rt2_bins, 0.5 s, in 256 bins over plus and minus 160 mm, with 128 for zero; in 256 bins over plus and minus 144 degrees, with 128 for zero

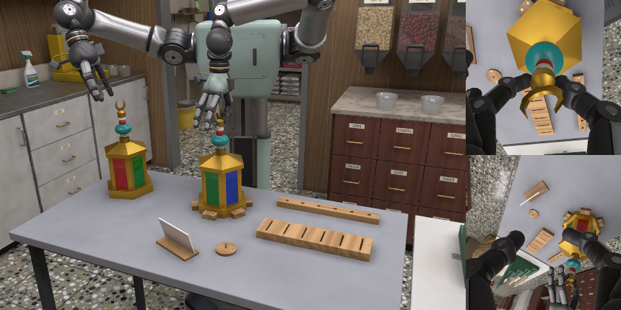R 521 -359 1242, 26 35 -90, -91 -22 -35, 40, tips 0 -30 145, 23 102 129, 0 28 147, -23 103 129. L 403 -35 1137, 3 -2 -100, -82 56 -4, 20, tips 0 19 144, 23 -78 145, 0 -18 146, -23 -78 145. Base. Camera 1613 141 1489, -93 -10 -36, -10 99 -2

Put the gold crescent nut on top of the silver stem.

0 128 128 128 128 128 128 175 128 128 128 128 128 128 128 128 128 128 128 128 129 129 128 128 128 90 246 128 125 126 128 128 128 128 134 124 128 128 128 128 128 128
